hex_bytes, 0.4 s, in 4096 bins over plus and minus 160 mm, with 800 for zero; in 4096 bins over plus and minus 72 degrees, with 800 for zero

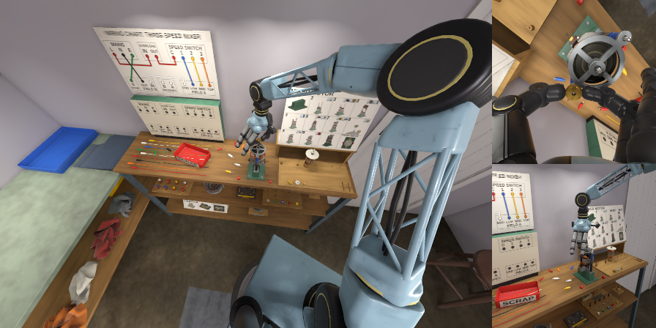R 64 620 590, 0 100 -1, -86 -1 -52, 22, tips 0 -24 157, 30 109 169, 0 21 160, -30 107 170. Camera 805, 0 81 58, 100 0 0

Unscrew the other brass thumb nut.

7F07F77FE803801C8ACCA8007C77FF80080080080083A804800800800
